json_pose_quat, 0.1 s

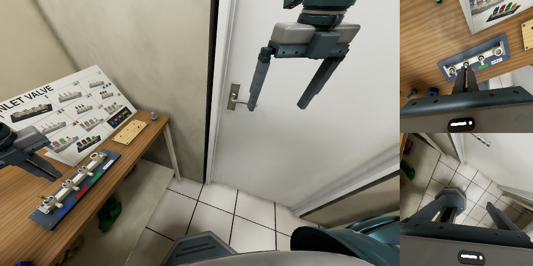R 391 -267 315, 0 0 -100, -12 -99 0, 128. L 416 418 104, 0 0 -100, 71 -71 0, 6. Base. Camera 133 -13 514, 69 -12 -72, -18 -98 0
{"right": {"position": [0.391, -0.267, 0.315], "rotation": [0.002, 0.998, -0.060, 0.001], "gripper": 0.128}, "left": {"position": [0.416, 0.418, 0.104], "rotation": [0.000, -0.924, -0.382, 0.002], "gripper": 0.006}, "base": [0.000, 0.000, 0.000]}

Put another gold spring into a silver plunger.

{"left": {"position": [0.416, 0.419, 0.094], "rotation": [0.001, -0.924, -0.382, 0.001]}}
